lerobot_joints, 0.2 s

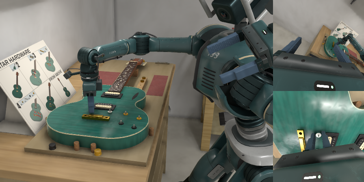R joints 87 18 -85 73 -94 93 49, 540 -72 88, 0 0 -100, 10 -100 0, 22. L joints 116 118 -25 138 128 -95 -134, 180 348 411, 89 -7 -46, 5 -97 24, 110. Torso joints 382. Base. Camera 357 994 616, 1 -92 -39, -100 -1 1
{"right_j1.pos": 86.9, "right_j2.pos": 17.7, "right_j3.pos": -85.1, "right_j4.pos": 72.7, "right_j5.pos": -94.0, "right_j6.pos": 93.1, "right_j7.pos": 49.1, "right_grip.pos": 20, "left_j1.pos": 115.5, "left_j2.pos": 117.8, "left_j3.pos": -25.0, "left_j4.pos": 138.3, "left_j5.pos": 127.8, "left_j6.pos": -94.6, "left_j7.pos": -133.7, "left_grip.pos": 100, "t1.pos": 381.7, "forward.pos": 0.0, "left.pos": 0.0, "turn_left.pos": 0.0}

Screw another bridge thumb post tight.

{"right_j1.pos": 87.2, "right_j2.pos": 17.8, "right_j3.pos": -85.6, "right_j4.pos": 72.8, "right_j5.pos": -93.7, "right_j6.pos": 92.8, "right_j7.pos": 21.6, "right_grip.pos": 20, "left_j1.pos": 115.5, "left_j2.pos": 117.8, "left_j3.pos": -25.0, "left_j4.pos": 138.3, "left_j5.pos": 127.8, "left_j6.pos": -94.6, "left_j7.pos": -133.7, "left_grip.pos": 100, "t1.pos": 381.7, "forward.pos": -0.1, "left.pos": -0.1, "turn_left.pos": 0.0}
